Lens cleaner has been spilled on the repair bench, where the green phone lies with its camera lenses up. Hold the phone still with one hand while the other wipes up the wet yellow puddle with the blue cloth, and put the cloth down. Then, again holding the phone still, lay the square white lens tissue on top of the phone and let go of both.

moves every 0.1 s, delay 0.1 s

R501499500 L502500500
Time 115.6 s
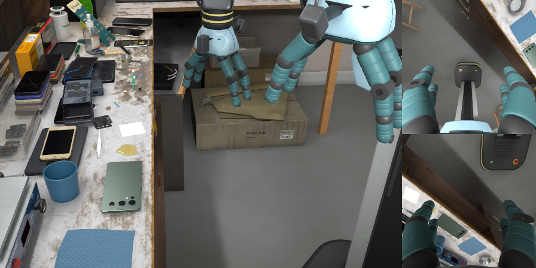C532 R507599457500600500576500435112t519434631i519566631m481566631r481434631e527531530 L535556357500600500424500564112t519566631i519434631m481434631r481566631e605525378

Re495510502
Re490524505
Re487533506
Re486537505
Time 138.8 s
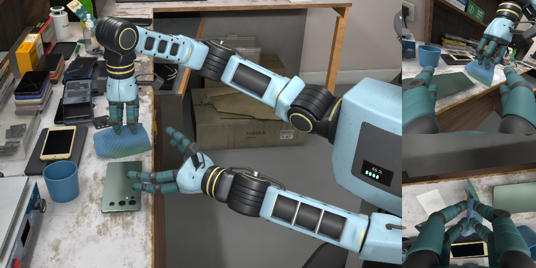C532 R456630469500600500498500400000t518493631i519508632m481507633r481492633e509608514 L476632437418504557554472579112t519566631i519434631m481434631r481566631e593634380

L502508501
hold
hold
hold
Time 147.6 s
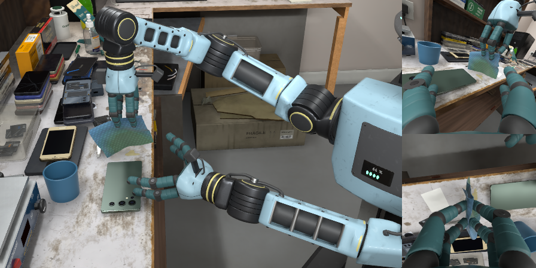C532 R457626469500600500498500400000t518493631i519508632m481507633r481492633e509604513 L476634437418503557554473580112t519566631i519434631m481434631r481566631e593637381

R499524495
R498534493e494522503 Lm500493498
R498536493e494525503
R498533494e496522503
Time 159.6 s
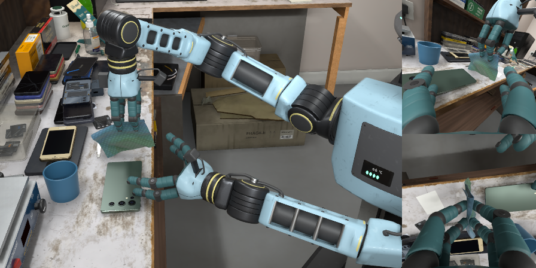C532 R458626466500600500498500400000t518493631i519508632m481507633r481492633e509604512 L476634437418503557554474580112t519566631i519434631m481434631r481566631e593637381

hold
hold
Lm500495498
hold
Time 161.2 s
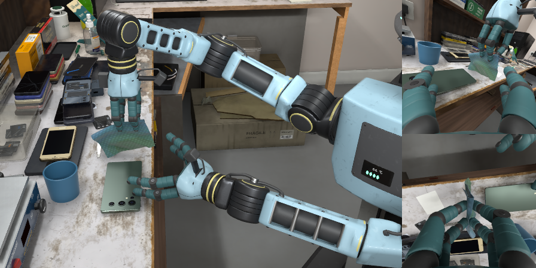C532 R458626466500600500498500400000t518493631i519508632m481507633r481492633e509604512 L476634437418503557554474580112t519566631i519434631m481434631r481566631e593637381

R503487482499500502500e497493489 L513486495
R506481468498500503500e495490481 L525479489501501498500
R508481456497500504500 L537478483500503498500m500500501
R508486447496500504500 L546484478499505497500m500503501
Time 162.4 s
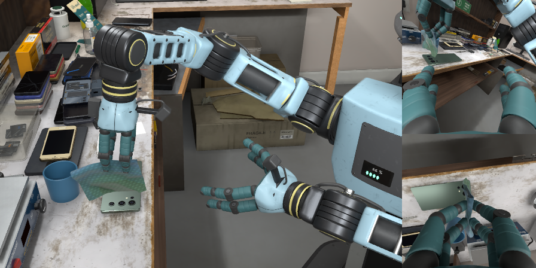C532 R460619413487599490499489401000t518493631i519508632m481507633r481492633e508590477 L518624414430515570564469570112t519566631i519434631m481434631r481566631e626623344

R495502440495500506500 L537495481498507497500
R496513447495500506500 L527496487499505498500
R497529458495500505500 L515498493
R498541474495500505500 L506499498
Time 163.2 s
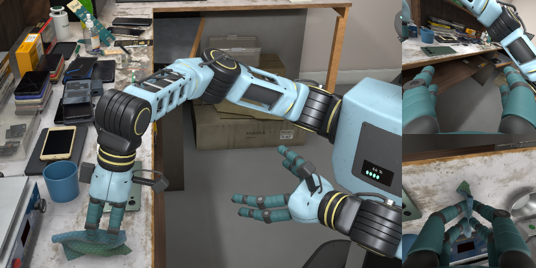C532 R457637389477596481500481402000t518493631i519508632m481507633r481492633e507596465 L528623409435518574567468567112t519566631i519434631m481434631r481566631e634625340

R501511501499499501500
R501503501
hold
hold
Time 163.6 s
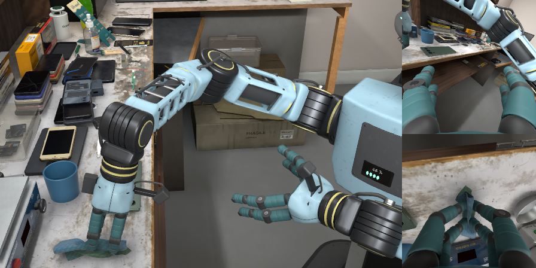C532 R457641389476595480501480402000t518493631i519508632m481507633r481492633e506597467 L528623409435518574567468567112t519566631i519434631m481434631r481566631e635624340

hold
hold
hold
hold
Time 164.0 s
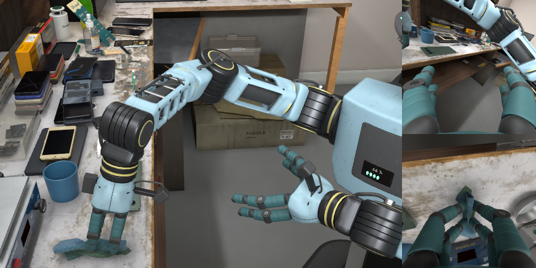C532 R457641389476595480501480402000t518493631i519508632m481507633r481492633e506597467 L528623409435518574567468567112t519566631i519434631m481434631r481566631e634624340

hold
Rm500460470r500540471
Rt500517489i500472481m500468478r500532478
Rt500497497i500496494m500494493r500506493
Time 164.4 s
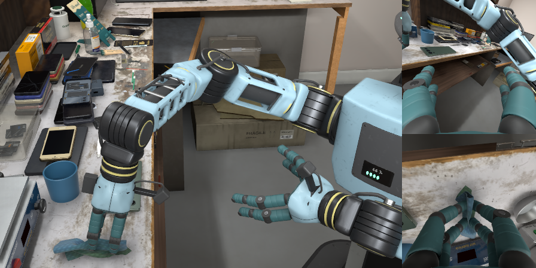C532 R457641389476595480501480402000t518493631i519508632m481507633r481492633e506597467 L528623409435518574567468567112t519566631i519434631m481434631r481566631e634624340

Rt500484500i500519499m500519498r500482498
Rt500476501i500525500m500525498r500476498
R501498501t500478502i500524502m500525500r500476500
Rt500489500i500512500m500513500r500487500
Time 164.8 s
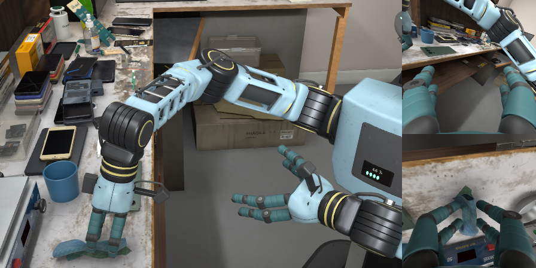C532 R457640389476595480501480402038t518473631i519527631m481527631r481473631e506597467 L528623409435518574567468567112t519566631i519434631m481434631r481566631e634624340

Rt501495500i500504500m500504500r500496500
Rt501497500
hold
hold
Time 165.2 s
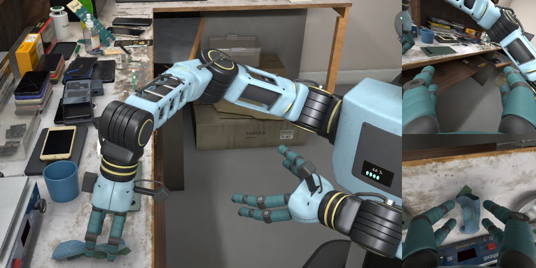C532 R457640389476595480501480402047t519468631i519531631m481531631r481469631e506597467 L528623409435518574567468567112t519566631i519434631m481434631r481566631e634624340

R501483501t500504500i500495500m500495500r500505500
R501466504
R501455513500496501500t500505500i500495500m500495500r500505500
R501457524502492503500t500505500i500496500m500496500r500504500 L500499502
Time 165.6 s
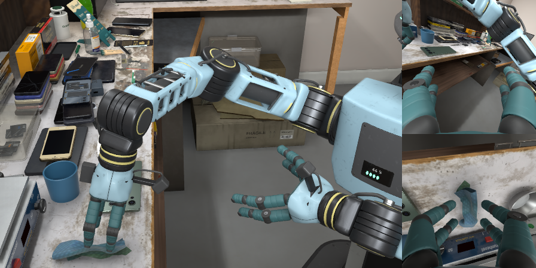C532 R457633390477595480501480402040t519471631i519528631m481528631r481472631e507596467 L528623408435518574567468567112t519566631i519434631m481434631r481566631e634624340

R500471536503486505500t500506499i500491498m500491498r500509498 L489500508500498501500
R500485544505482506500t500502500i500498500m500498500r500502500e497496541 L476500515501496502500
R500497550505480506500t500507498i500489497m500488497r500511497e495502548 L463501522501494504500
R500501551506479506500t500499501i500502501m500502501r500498501e496508549 L456501526502492505500
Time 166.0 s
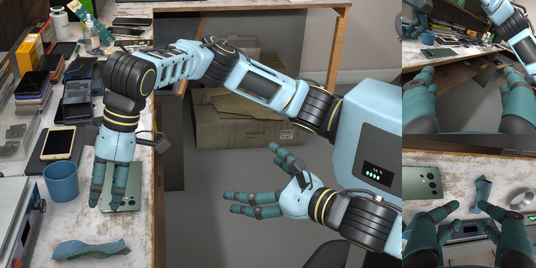C532 R457624405474594479523485404027t519477630i519521630m481521630r481479630e506593481 L521623413433516572566469569112t519566631i519434631m481434631r481566631e628623343

R500503551506479506500e497513548 L452501528502491505500
R500503551506478506500 L451501529503491505500
R500503551506478506500 L450501529503491505500
R501503551506479506500 L450501530503490506500
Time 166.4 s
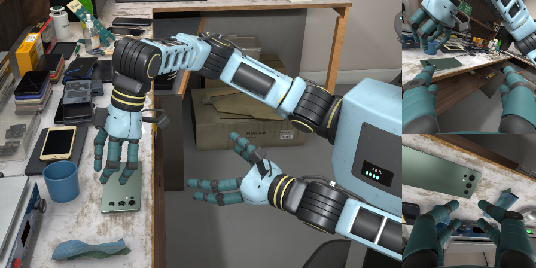C532 R456625423472593478549494413031t519476631i519523631m481523631r481477631e506599499 L503624423425510566561470574112t519566631i519434631m481434631r481566631e612622353

R501503551506479506500i500501500m500501500r500499500 L450502529502490506500
R501503551506479506500 L452503528502491505500
R500503551507479506500 L456507524501493504500
R500503551507479506500 L462511519501496502500
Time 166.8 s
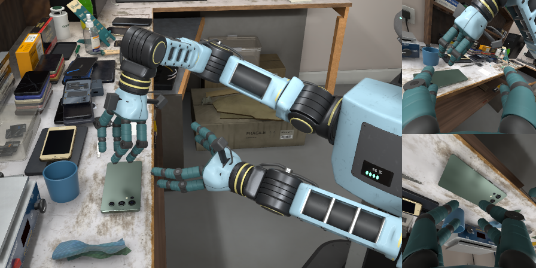C532 R456626442470593477570504428032t519476631i519524631m481524631r481476631e507610513 L485625433419504559555472578112t519566631i519434631m481434631r481566631e599625368

R500503551507479506500 L471513513
R500503551506479506500 L480514508
R500503551506479506500 L489510504
R500503550507479505500
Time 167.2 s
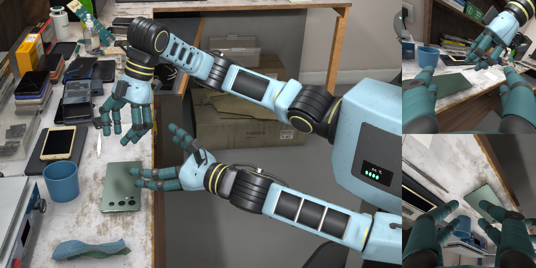C532 R456627460470592475585514450032t519476631i519524631m481524631r481476631e511622522 L476629437418504557554471579112t519566631i519434631m481434631r481566631e593633380

R500505546508480501500
R499507541510482497500
R499507533510486495500
R500505525508489495500e502495503 Le498500502
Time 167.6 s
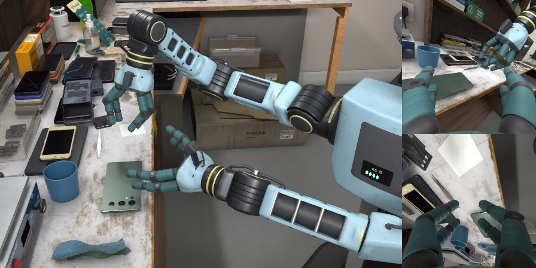C532 R456629475476595478594517472032t519476631i519524631m481524631r481476631e513628524 L476630437418504557554472579112t519566631i519434631m481434631r481566631e593633380

R500504520507491496500e503492504 Le498500502
R500504518506492496500e504490505 Le499500501
R500504518506492496500e505489505 Le499500501
R500504519506492496500e505487506 Le499500501
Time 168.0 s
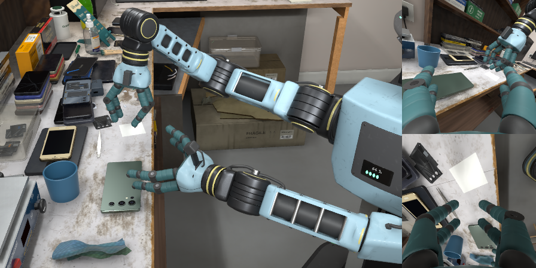C532 R455631482484597482598513484032t519476631i519524631m481524631r481476631e514625526 L476630437418503557554471579112t519566631i519434631m481434631r481566631e593633380

R500503519506492497500e506487506 Le499500501
R500503520507491497500e506487505 Le499500501
R500505524508489496500e506484504
R500506530510486494500e507481504
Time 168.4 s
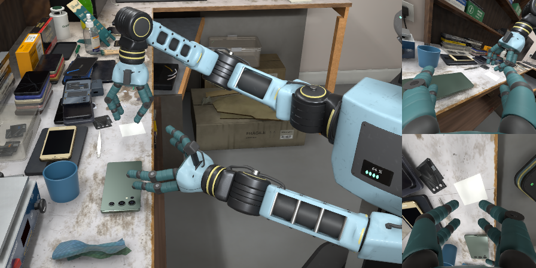C532 R455633489489599487599510494032t519476631i519524631m481524631r481476631e516621528 L476630437418503557554471579112t519566631i519434631m481434631r481566631e593633380

R499507533510485494500e507480504
R500506532510486494500e507481503
R500504523507490496500e504487501
hold
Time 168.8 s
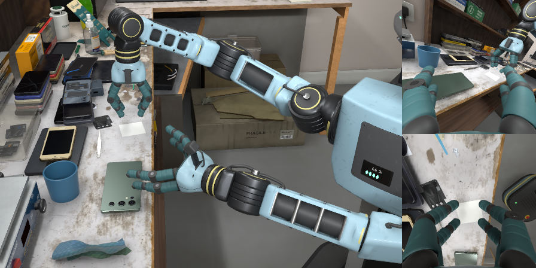C532 R455636501499600499599501514032t519476631i519524631m481524631r481476631e519613530 L476630437418503557554472579112t519566631i519434631m481434631r481566631e593633380

hold
hold
hold
R500506501500499500500t500502500i500498500m500498500r500502500e502497501 L501503500
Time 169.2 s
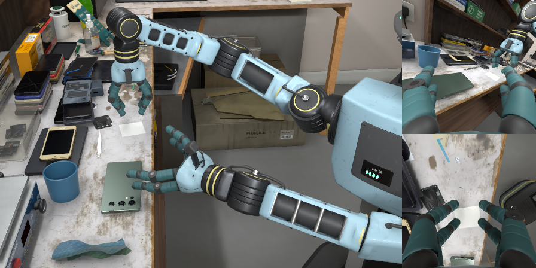C532 R455636502500600500599500515032t519476631i519524631m481524631r481476631e519613529 L476630437418504557554471579112t519566631i519434631m481434631r481566631e593633380

R499513501500497500500t500508498i500489497m500489497r500511497e503493502 L501508500
R498516502500497500500t500504500i500496500m500496500r500504500e505494503 L501511500
R498515501500497500500t500508498i500489497m500488497r500512497 L502510500
R498512501t500499500i500502501m500502501r500498501 L502506500
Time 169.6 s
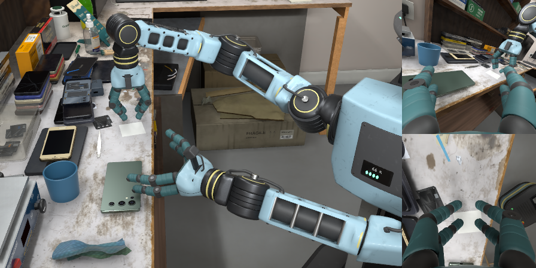C532 R454641502500600500598500518019t519482631i519517630m481517630r481483630e521611530 L476633437418503557554472579112t519566631i519434631m481434631r481566631e593636380

R499509501500498500500
Rt500496501
hold
hold
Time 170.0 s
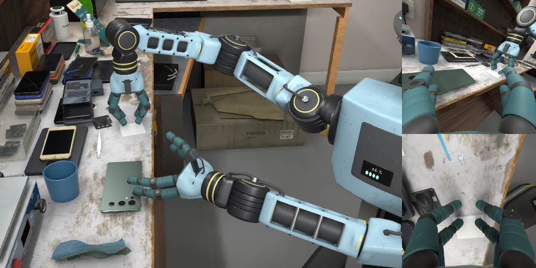C532 R453643503500600500598500520023t519480631i519519631m481519631r481481630e521611531 L476634437418503557554472579112t519566631i519434631m481434631r481566631e593636380

Rm500502501r500498501
Rr500497501
R501501500m500503501
R501502500
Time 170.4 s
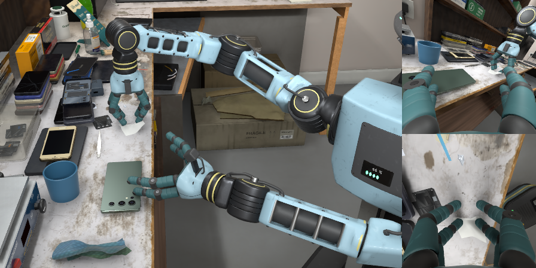C532 R453643503500600500598500520024t519480631i519520631m481519631r481481631e521611531 L476634437418503557554472579112t519566631i519434631m481434631r481566631e593636381

R501503500r500497501
hold
Rt499500500m500504501r500496501
hold
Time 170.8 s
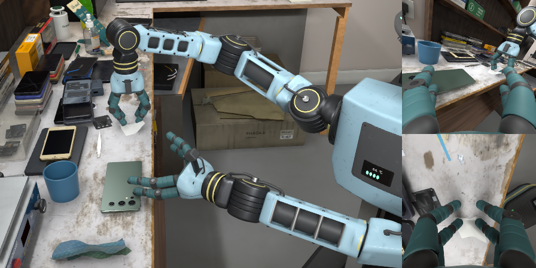C532 R454643503500600499598500520024t519479631i519520631m481519631r481481631e521611531 L476634437418503557554472579112t519566631i519434631m481434631r481566631e593636381

hold
Rt500504501i500496501m500497501r500503501
Rt500504500i500496500r500504500
Rt500505500i500495500m500496500r500504500 Lm500499500
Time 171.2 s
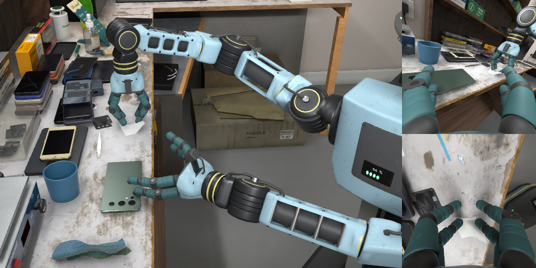C532 R454643503500600499598500520022t518480631i519519631m481518631r481482631e521611531 L476634437418503557554472579112t519566631i519434631m481434631r481566631e593636381

Rt500506500i500494500m500495500r500505500
Rt500505500m500495500r500505500
Rt500505500i500495500m500495500r500505500
Rt500506500i500495500m500495500r500505500
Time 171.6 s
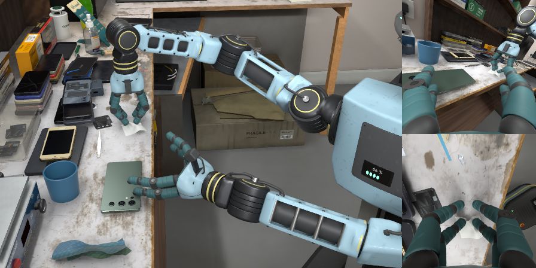C532 R453643503500600500598500520010t518486631i519512631m481512631r481488631e521611531 L476634437418503557554472579112t519566631i519434631m481434631r481566631e593636381

R501504500500500500500t500506500i500495500m500495500r500505500
Rt500506500i500495500m500496500r500505500
Rt500506500i500495500m500496500r500505500 Lm500499499
Rt500506500i500495500m500496500r500505500
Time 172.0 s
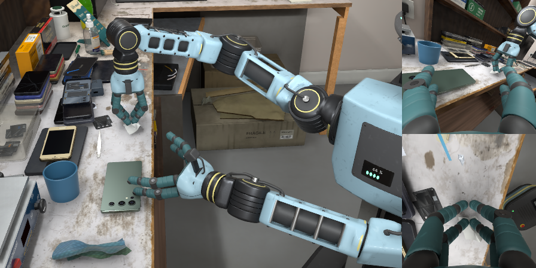C532 R454643503499600500598501520000t518492631i519508631m481508631r481492631e521611531 L476634437418503557554472579112t519566631i519434631m481434631r481566631e593636381

R500504500t500506500i500494500m500495500r500505500
Rt500506499i500493499r500501499
Rm500493499r500501499
Ri500494498m500495498r500505498 L500500500
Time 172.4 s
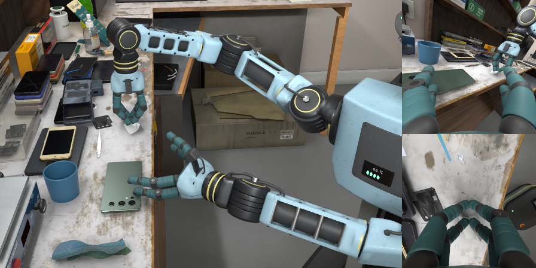C532 R454643503500600500598500520000t518494633i519507633m481507632r481492632e521611531 L476634437418503557554472579112t519566631i519434631m481434631r481566631e593636381

Rt500510495i500487493m500489494r500514494
Rt500515492i500480489m500482490r500521490
Rt500516491i500477487m500479488r500524488
hold
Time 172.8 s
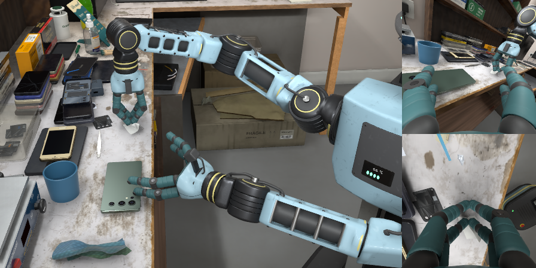C532 R454643503500600500598500520000t518496632i519506632m481506632r481492632e521611531 L476634437418503557554472579112t519566631i519434631m481434631r481566631e593636381

Rr500523488
hold
hold
hold
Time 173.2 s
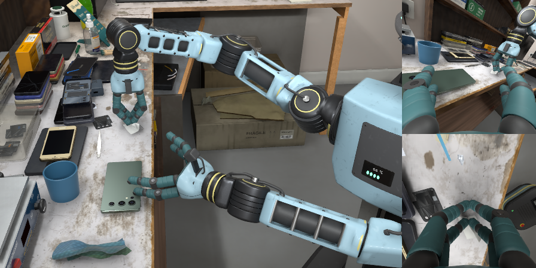C532 R454643503500600500598500520000t518496631i519506632m481506632r481492632e521611531 L476634437418503557554472579112t519566631i519434631m481434631r481566631e593636381

hold
R500496500e499495498 L501501500
R500486500500501500500e499491496
R501473497500502500500e497485492
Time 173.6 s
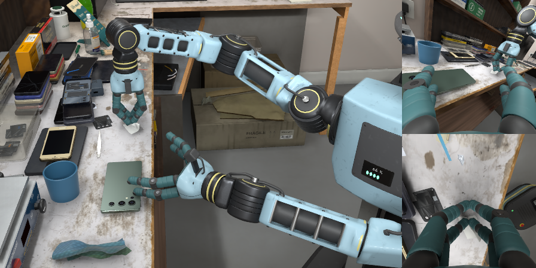C532 R453642503500600500598500519000t518496632i519506632m481506632r481492632e521610530 L476634437418503557554472579112t519566631i519434631m481434631r481566631e593636380

R503465489500503500500e497479488 Lm500499500
R504472473500503500500e497472484
R505482456500503500500e496471480
R506493444500503500500e493477478
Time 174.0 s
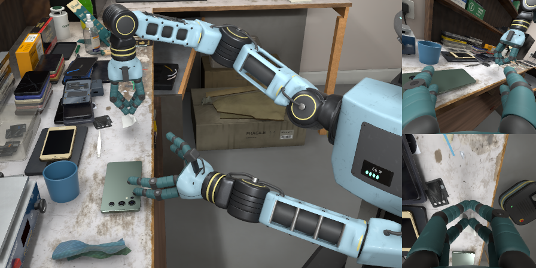C532 R454632495500600500599500516000t518496632i519506632m481506632r481492632e520601525 L476634437418503557554472579112t519566631i519434631m481434631r481566631e593636380

R506500439499504501500e491483477
R507503439499504501500 Lm500498499
R507503440498504500500
R506503443498503500500
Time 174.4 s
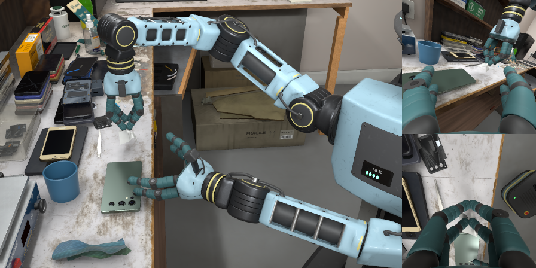C532 R456632473500600501599500511000t518496632i519506632m481506632r481492632e516594516 L476634437418503557554472579112t519566631i519434631m481435631r481566631e593636380

R506503448498503500500
R505503457
R505502466499502500500 Lm500497499
R503501479
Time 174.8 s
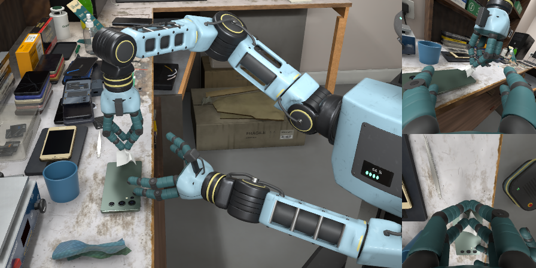C532 R457633457501600501600499508000t518496632i519506632m481506632r481492632e514589506 L476634437418503557554472579112t519566631i519434631m481435631r481566631e593636380

hold
R501499498498501501500
hold
hold
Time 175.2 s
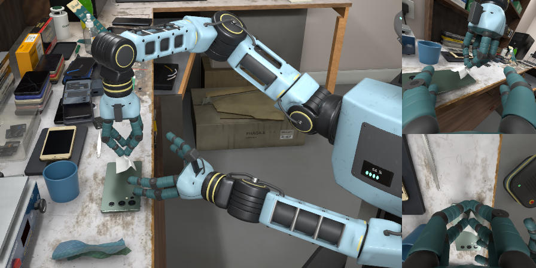C532 R457633454500600500600500507000t518496632i519506632m481506632r481492632e514589505 L476634437418503557554472579112t519566631i519434631m481434631r481566631e593636380

R501499500500500500500
hold
hold
Lm500497499
